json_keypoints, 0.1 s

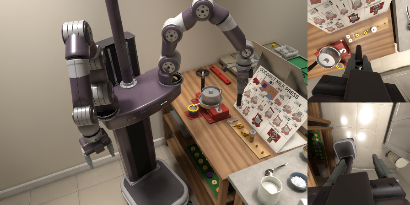R 282 -319 1098, 1 0 -100, -1 -100 0, 78. L 304 440 1059, 1 1 -100, 68 -74 0, 21. Base. Camera 931 -422 1831, -68 38 -63, 56 82 -11
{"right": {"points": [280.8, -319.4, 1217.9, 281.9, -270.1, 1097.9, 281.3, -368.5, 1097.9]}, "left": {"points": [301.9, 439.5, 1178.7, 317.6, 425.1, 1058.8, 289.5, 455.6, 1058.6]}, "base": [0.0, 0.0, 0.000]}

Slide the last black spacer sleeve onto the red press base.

{"right": {"points": [280.4, -319.3, 1218.0, 281.7, -270.0, 1098.1, 281.1, -368.4, 1098.0]}, "left": {"points": [246.0, 446.8, 1207.0, 253.1, 439.8, 1087.0, 239.3, 454.3, 1087.0]}}
